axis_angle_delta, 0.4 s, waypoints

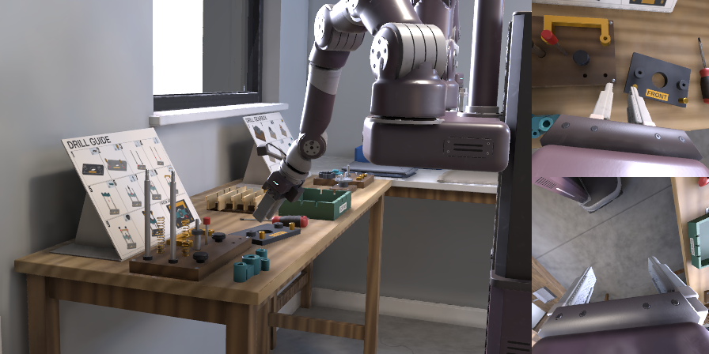R 50 -462 306, 0 0 -100, 96 -27 0, 94. L 426 -155 83, 56 -14 -82, -22 -98 2, 28. Base. Camera -82 1331 407, 32 -94 -15, -95 -32 2

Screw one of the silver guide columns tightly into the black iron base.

right position: 0.1 -0.1 0.0
left position: -1.4 4.6 2.2; rotation: 0.00 0.57 0.82 32.8
base: 0.0 0.0 0.0
